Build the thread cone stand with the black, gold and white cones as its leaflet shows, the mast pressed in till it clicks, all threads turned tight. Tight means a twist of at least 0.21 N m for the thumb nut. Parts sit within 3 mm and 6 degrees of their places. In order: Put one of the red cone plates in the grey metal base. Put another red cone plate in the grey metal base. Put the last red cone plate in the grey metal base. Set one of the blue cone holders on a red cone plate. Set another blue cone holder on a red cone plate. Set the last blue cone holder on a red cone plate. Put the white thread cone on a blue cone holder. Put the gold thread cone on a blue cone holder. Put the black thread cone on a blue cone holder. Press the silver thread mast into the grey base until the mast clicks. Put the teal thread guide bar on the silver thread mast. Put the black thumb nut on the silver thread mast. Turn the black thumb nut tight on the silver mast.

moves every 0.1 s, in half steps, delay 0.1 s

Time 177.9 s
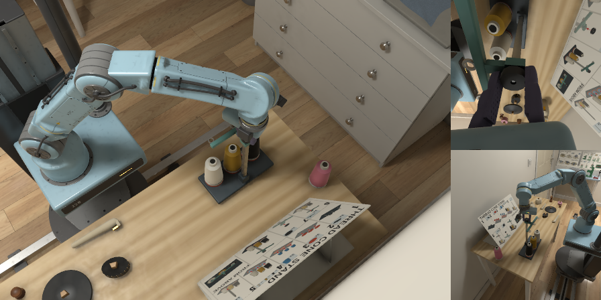C562 R511739389500600500582501443028e430678396

R501500497500506500500
hold
R501500497499504498500
R501500497499506498500
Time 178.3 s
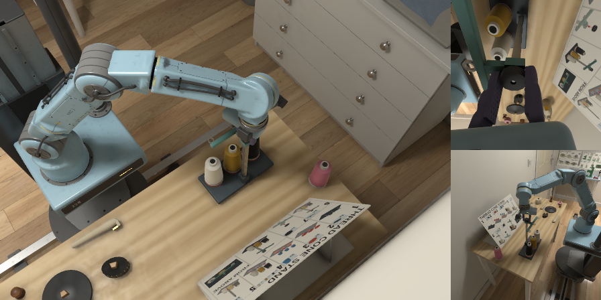C562 R511739388500600500581501441028e430678396

R501500497500506500500
R501500497500506500500
R501500497500506500500
R501500497500506500500
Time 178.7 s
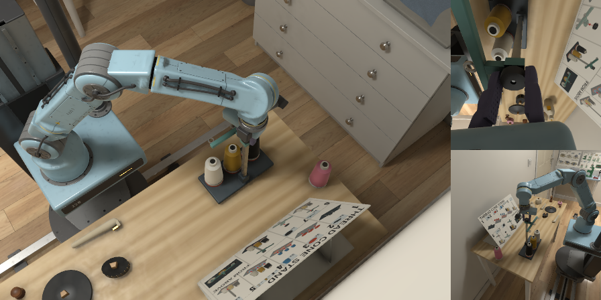C562 R511739388500600500579500438028e430678396

R501500497500508500500
R501500497500508500500
R501500497500510500500
R501500497500512500500
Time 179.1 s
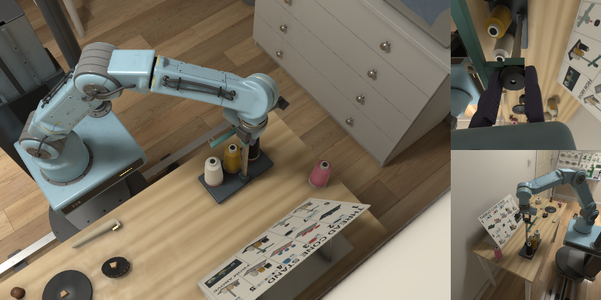C562 R511739388500600500576500435028e430678396

R500500500500498500500
hold
hold
hold
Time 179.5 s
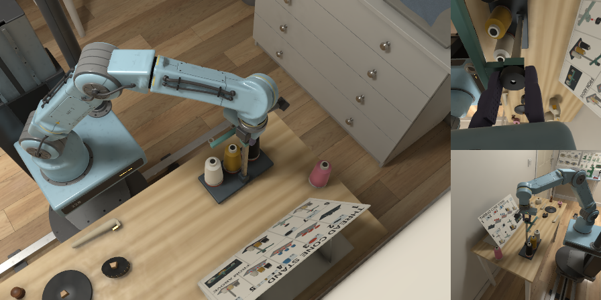C562 R511739388500600500575500433028e430678396

hold
R502500499500496500514
hold
R500500500
R498500501500500500500
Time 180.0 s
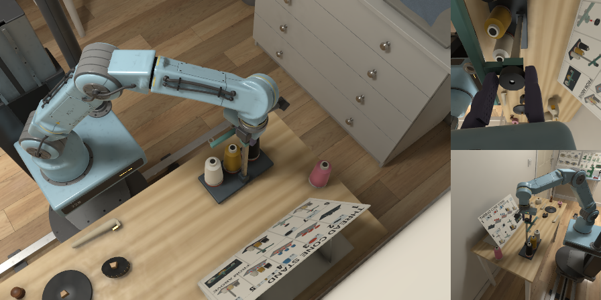C562 R511739388500600500576500435041e430678396

R500496500
R503484498
R504466495500500500530
R496444498
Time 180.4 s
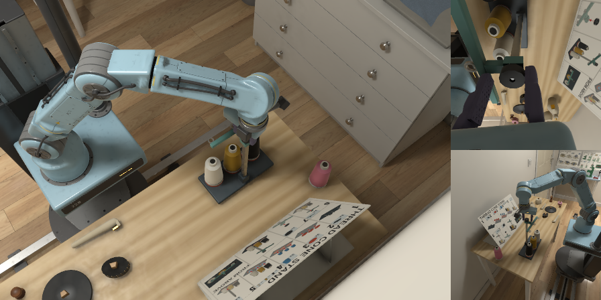C562 R511738388500600500576500435042e430678396

R482432502
R456436509
R436450512
R426466514
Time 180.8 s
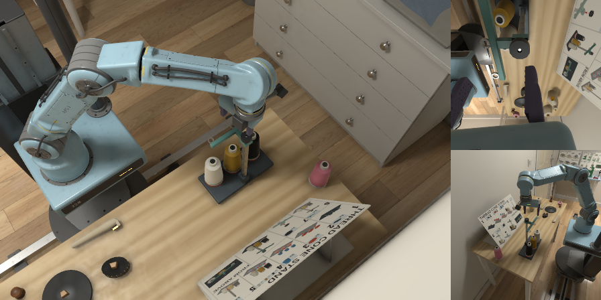C562 R507724388500600500576500435072e425674397

R428482513
R443492510
R460496509
hold
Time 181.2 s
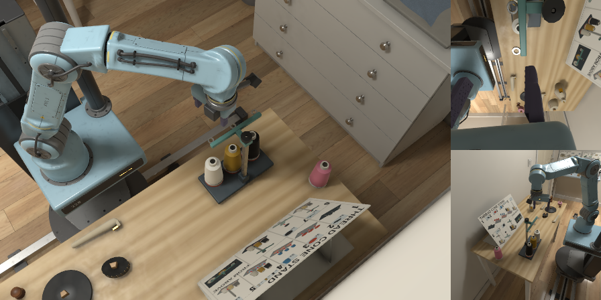C562 R492719391500600500576500435072e410666399

R496500500
hold
hold
hold
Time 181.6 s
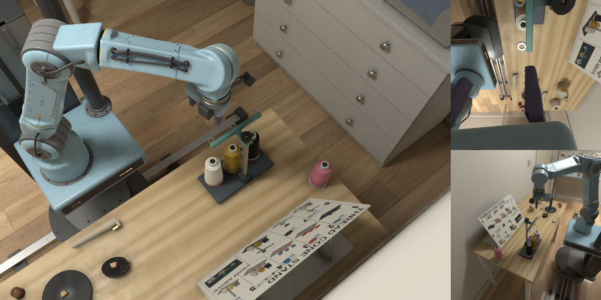C562 R489719391500600500576500435072e408665400

hold
hold
hold
hold
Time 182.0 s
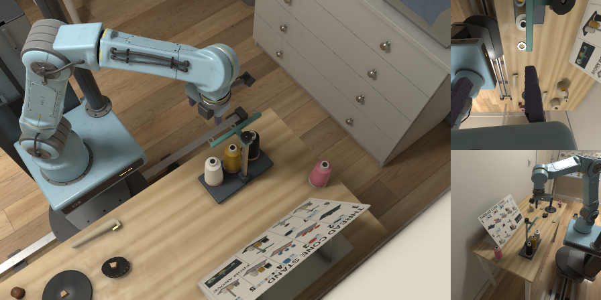C562 R489719391500600500576500435072e408665400

hold
hold
hold
hold
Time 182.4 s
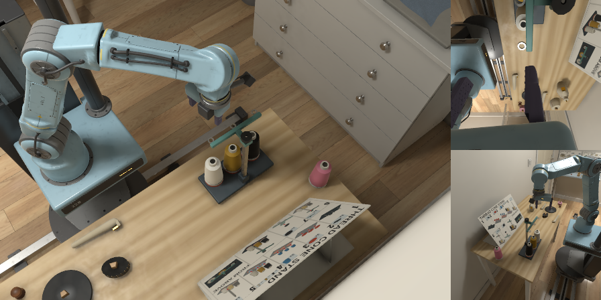C562 R489719391500600500576500435072e408665400

done
